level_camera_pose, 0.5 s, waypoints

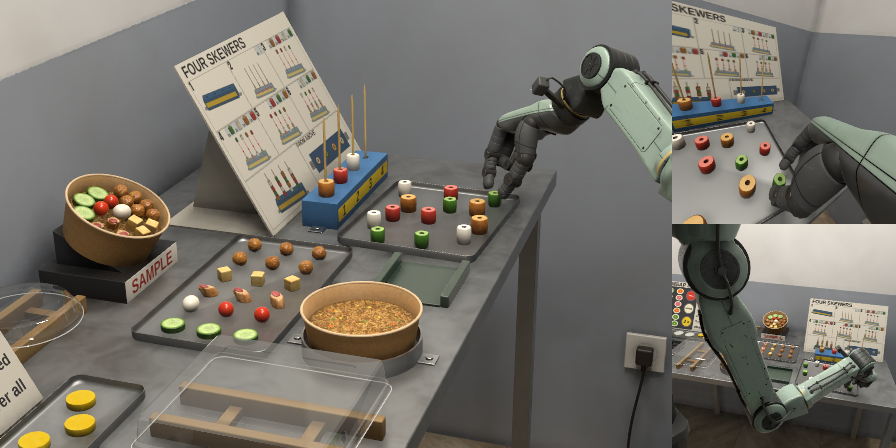R 248 629 1702, -39 91 -16, -37 0 93, 14, tips 19 32 148, 21 79 150, 8 52 90, -13 49 80. Base. Camera 672, -1 38 93, 100 2 0
R562657676461591484463500593014t500500500i500500500m500500500r500500500 B500500500

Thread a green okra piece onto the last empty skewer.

R562661676461591484463500593014
